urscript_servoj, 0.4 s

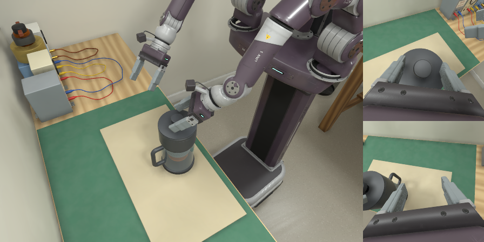R joints 6 -4 72 75 115 14 50, 553 -190 1093, 69 15 -71, 23 -97 1, 80. L joints -10 17 51 81 -68 -28 -141, 546 2 1074, 52 -54 -67, -72 -69 0, 80. Torso joints 837. Camera 871 447 1678, -40 -53 -75, -79 61 0
servoj([0.1040, -0.0766, 1.2525, 1.3161, 2.0064, 0.2490, 0.8738]) # right
rq_move(38) # right
servoj([-0.1810, 0.3005, 0.8869, 1.4191, -1.1782, -0.4896, -2.4597]) # left
rq_move(37) # left
set_torso([0.837])

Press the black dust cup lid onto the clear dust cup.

servoj([0.2092, -0.0878, 1.1747, 1.4257, 1.8998, 0.3128, 0.8969]) # right
servoj([-0.1006, 0.1058, 0.8294, 1.6420, -1.3260, -0.5194, -2.3700]) # left
